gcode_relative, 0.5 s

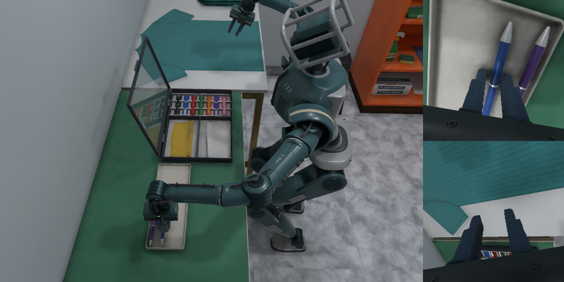R 361 -451 208, 39 -1 -92, -92 -1 -39, 30. L 508 511 18, 1 0 -100, 99 14 1, 20. Base. Camera 262 1089 1148, 9 -66 -75, -99 -13 0

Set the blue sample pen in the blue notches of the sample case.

T2 G91 G1 X0.0 Y0.0 Z4.9 A0.0 B0.0 C0.0 S0.3
